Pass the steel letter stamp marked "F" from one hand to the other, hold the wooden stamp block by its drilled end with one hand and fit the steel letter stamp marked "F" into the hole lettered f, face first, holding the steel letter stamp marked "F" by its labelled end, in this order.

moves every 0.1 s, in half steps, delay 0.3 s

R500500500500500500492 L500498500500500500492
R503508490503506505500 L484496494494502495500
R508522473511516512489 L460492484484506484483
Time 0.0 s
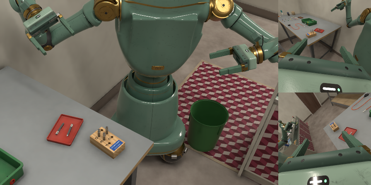C541 R442667499568539438427533440110e410709567 L579675495404524485489515598110e662698559

R510534456518526519500 L436486475474508477500
R514542446523532523489 L420482466468510471488
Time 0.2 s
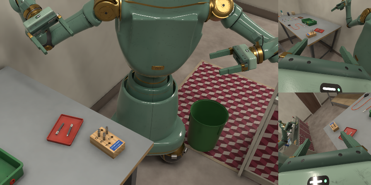C541 R442667499568539438427533440102e410709567 L579675495404525485489515598102e662698559

R517544441525536524500 L412480462465510468500
R519546440525536524489 L411480460465510468489
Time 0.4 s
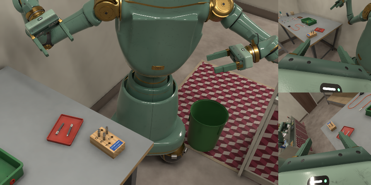C541 R443670496561546436421532448091e409708567 L573674493406530486493523597091e660697554

R519546440525536524500 L411480460465510468500
R520544442524536527488 L409480461465510468489
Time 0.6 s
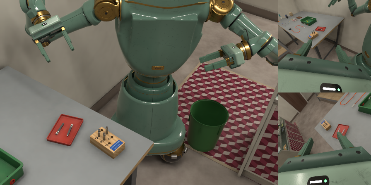C541 R445674489549556433413529460080e407704567 L564672490409538486500535594079e656694544

R517538448522532524500 L417480466466510470500
R512532458517528520500 L432484472471508476500
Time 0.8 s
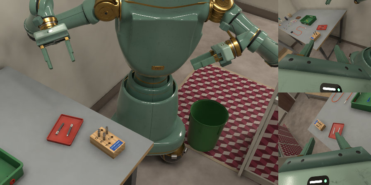C541 R447679483535566434406524474069e403696565 L555671485413546484508545589068e650689534

R505526465514526517500 L443486474476506480500
R507526465513524515493 L444486476476506480493
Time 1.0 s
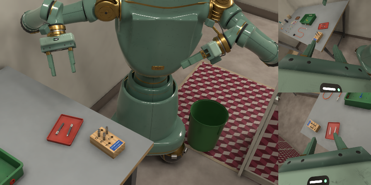C541 R449684477520575436402516488057e400684561 L545669481418554482517554582057e643682526

R512528462515524514500 L443484474476506480500
R515524465512518511500 L451488479480506482500
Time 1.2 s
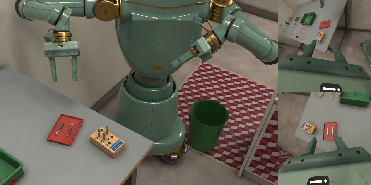C541 R450687472509579440401510499057e398666559 L538667479422559479525560576057e637676520

R511512480506510505500
L493496500
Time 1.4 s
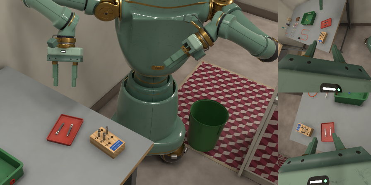C541 R450689470501582443400506506050e402646556 L534666477425562476529563572050e631671516

hold
L500498500
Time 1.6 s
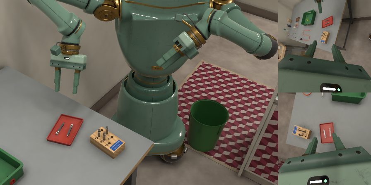C541 R451692465493585448401500514050e408635549 L528665474429565473536566565050e626666514

hold
hold
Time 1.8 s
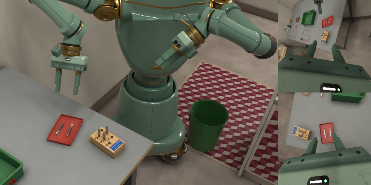C541 R452692465492585448401500515050e409634547 L528665474429565473536567565050e625665513

R501508502e502504499 L500508500e503506498
R502524499e504514495 L502526499e510514493
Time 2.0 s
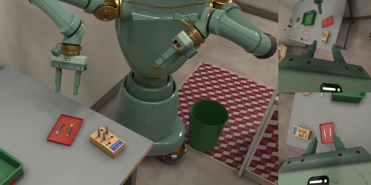C541 R452692465492585448401500515050e409634547 L527665474429565473536567565050e625665513

R500542497e503528493 L500544497e515526490
R500554497503500500500e501536492 L500554497e515532487
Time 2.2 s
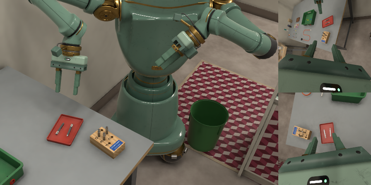C541 R452692465492585448401500515050e409634547 L528665474429565473536567565050e625665513

R500556500e500542493 L500554500e514538485
R500548503e497546495 L501548502e511538485
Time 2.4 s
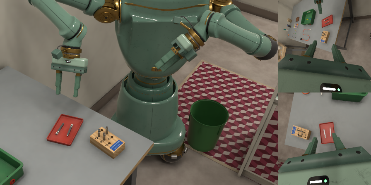C541 R452696465492585448401500515050e409635547 L528669474429565473536567565050e626667513

R498540501e494546499 L500540503e508534484
R500538503e494544499 L500538503e508532484
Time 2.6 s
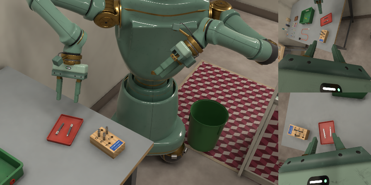C541 R452702464492586449401500514050e410639546 L528675473429565473536567565050e627670512

R500536503498500501500e496544501 L501536504e508532484
R500522503e495542506 L501522504e506524484
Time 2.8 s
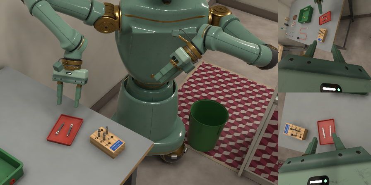C541 R452707465492586449401500515050e409644545 L528680473429565473536567565050e629675510

R501506504e497524507 L499506506e503508490
R501498504500500500500e499504506
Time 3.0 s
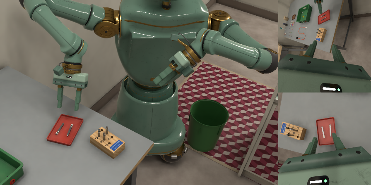C541 R452712465492585449401500514050e409649545 L528684473429565473536567565050e630678508

L499496506
hold
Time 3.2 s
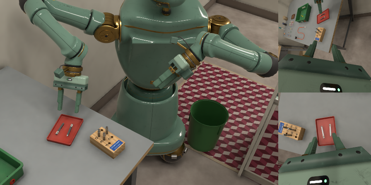C541 R452714465492585448401500514050e408653546 L528687473429565473536567565050e630681507

hold
R502520474500500500470
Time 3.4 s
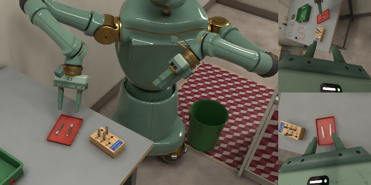C541 R452713465492585448401500514050e408654546 L527686474429565473536567565050e630680506

R503540449
R503554442502500499500
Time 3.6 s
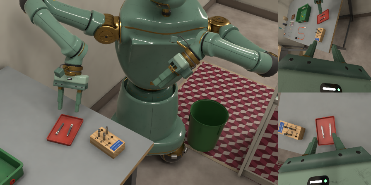C541 R452713465492585448401500514050e408654546 L527686474429565473536567565050e630680506

R503552449
R501544467
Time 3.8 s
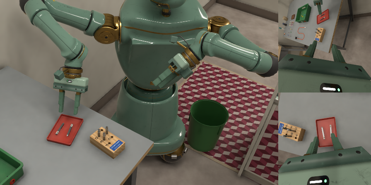C541 R452716462492585448401500514026e409654544 L527686474429565473536567565050e630680506

R501534480
R500524490
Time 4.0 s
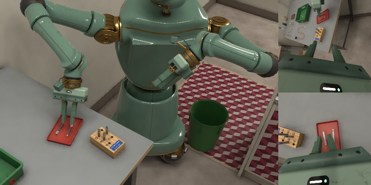C541 R452722456492586449401500514020e411654538 L528686474429565473536567565050e630680506

R499518496
hold
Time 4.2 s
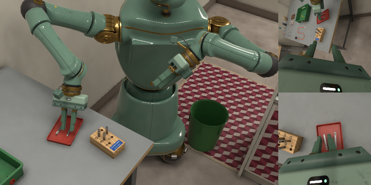C541 R452726452492586449401500514020e413654533 L527686474429565473536567565050e630680506

hold
hold
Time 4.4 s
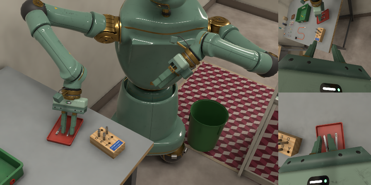C541 R452728451493585449401500514020e413655531 L527686474429565473536567565050e630680506

R501500502500500500480
hold
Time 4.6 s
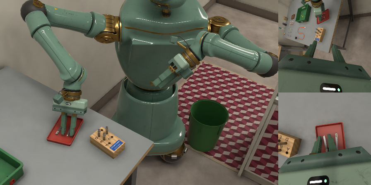C541 R452729451493585448401500514020e413656531 L527686474429565473536567565050e630680506

hold
hold
hold
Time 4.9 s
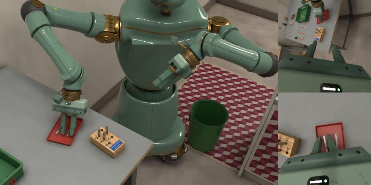C541 R452729451493585448401500514012e413656531 L527686474429565473536567565050e630680506

hold
R501484502 L492498496496502498490
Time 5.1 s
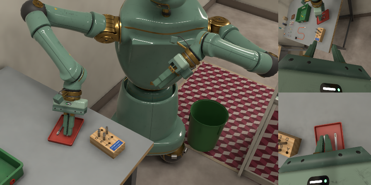C541 R452729451493585449401500514005e413656531 L527686474429565473536567565050e630681506

R504466502499500498500 L483496490494504495500
R512446499505500489500 L470492482491506491500
R524436495511502478500 L458490476488508489500
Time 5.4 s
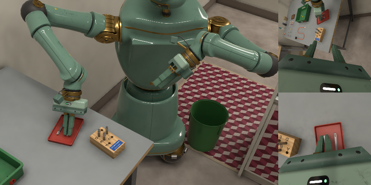C541 R452729451493585449401500514005e413656531 L527686474429565473536567565048e630681506

R544432486516504467500 L447486466484510487500
R562436481518504460500 L441482461482510485500
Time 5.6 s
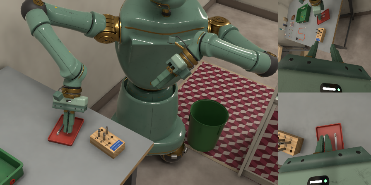C541 R453725452494585449401501514005e413655532 L525686472430566472539568562040e629679505

R577442470520504456500 L438482461481510484500
R585450464522504455500 L439484462481512484500
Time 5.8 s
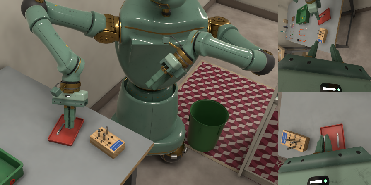C541 R456718451501588453402510515005e413653533 L520685469432568472544569558040e624677504

R589458464522504455500 L443490464481512484500
R589460464520504456500 L447496466482510485500
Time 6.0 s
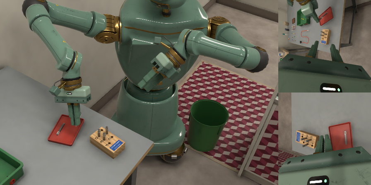C541 R463712448514590459404523518005e415652531 L514683465435569470550569552040e616673502

R579462466518504460500 L453504472484510487500
R566466473515504465500 L463512475485508489500
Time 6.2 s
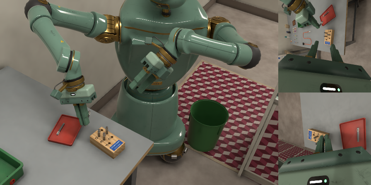C541 R472707445527590467409536522005e419651526 L507682461437571468556569545040e608669501

R549472480512504472500 L473516482489506491500
R532478487508504480500 L483514490491504494500
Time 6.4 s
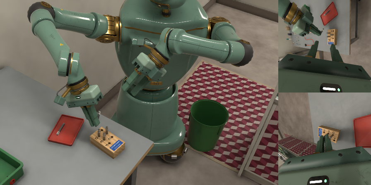C541 R481703441541587473416547527005e423652520 L502682458440573467562569539040e600666501

R517488496505502489500 L492506496
hold
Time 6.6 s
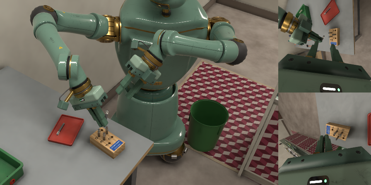C541 R487699438550584477422555530005e426653515 L498684455442574465566568533040e595665502

R501498502 L500498503500500500500
hold
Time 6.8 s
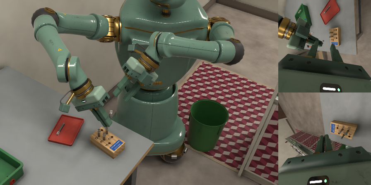C541 R490697437555581479426559533005e428654513 L497685454443574464567567531040e592665502

hold
hold
hold
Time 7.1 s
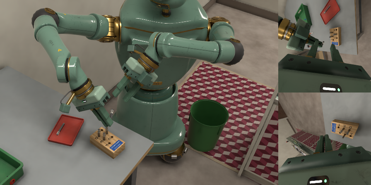C541 R490697437556581479426559533005e428654513 L497685454443574464567567531040e592666502

R500498503
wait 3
L491512487497502500480
L480526472496504498500
L478532469
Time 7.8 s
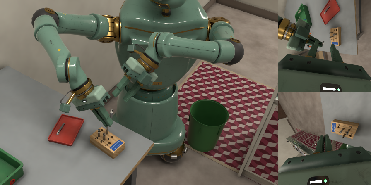C541 R490697437555581479426559533005e428654513 L496685454443574464567567531040e592666502

L480524475497502500500
L487518482
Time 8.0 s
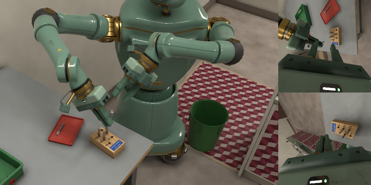C541 R491697437555581479426559533005e428654513 L496686453443573463567568530029e591666501

L491514487
L493510490
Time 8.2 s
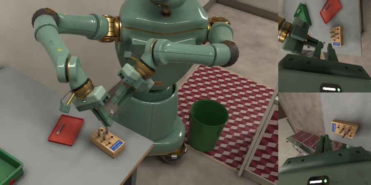C541 R490697437555581479426559533005e428654513 L493689450443574464569567528020e587668501

L494508495
L498504497
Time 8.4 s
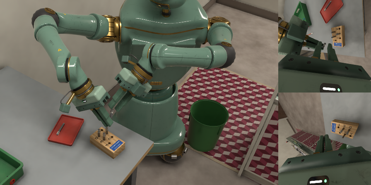C541 R490697437555581479426559533005e428654513 L492692448443573463569567528020e585670501

hold
hold
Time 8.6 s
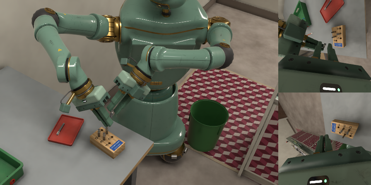C541 R490697437555581479426559533005e428654513 L491693446443573463569567527020e584671501

L500498503500500500480
hold
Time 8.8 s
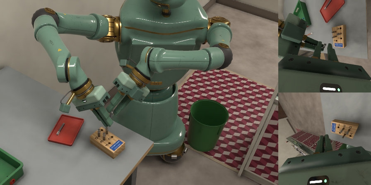C541 R490697437555581479426559533005e428654513 L491694446443573463569567527020e583671501

hold
hold
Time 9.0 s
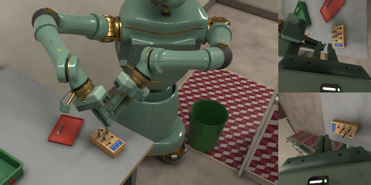C541 R490697437555581479426559533005e428654513 L491694446443573463569567527020e583671501

hold
hold
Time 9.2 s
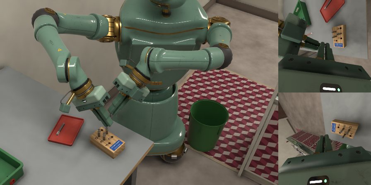C541 R490697437555581479426559533005e428654513 L491694446443573463569567528005e583671501

R501498502500500500515
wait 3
R493492500498498501500 L505494507501498502500
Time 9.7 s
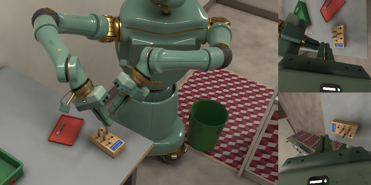C541 R490697437555581479426559533005e428654513 L491694446443573463569567528005e583671501

R482478498498496501500 L509488516502496503500
R477472499492490506511 L512482521507488507500
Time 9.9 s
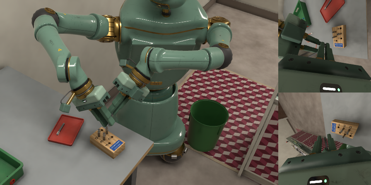C541 R491697437555581479426559533020e428654513 L490694446443573463569567527005e583671501

R481478501483478510500 L514484520518474515500
R486488500478468513518 L516488516528464522500
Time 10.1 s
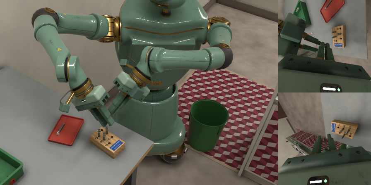C541 R489696437555581480426559532020e428654513 L491693447443573463568568529005e584671501

R488494501474464516500 L515492511530460525500
R493500505475462517517e497504500 L516496508530460525500
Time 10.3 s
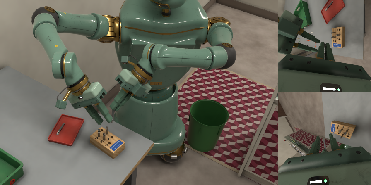C541 R487693437554581479423558526031e428653514 L492691449442573462564569535005e586670501

R497504507475464517500 L515498507530460525500
R497508507474464516518 L515500504532458524500
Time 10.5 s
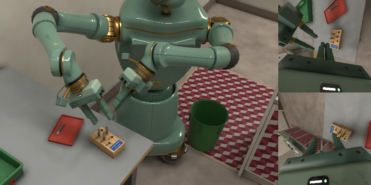C541 R486693437553582479418556512049e428653514 L494690450442572462552569551005e589670501

R499514508474464516500 L514502502532458524500
R498518514474464516512 L512506499529458524500
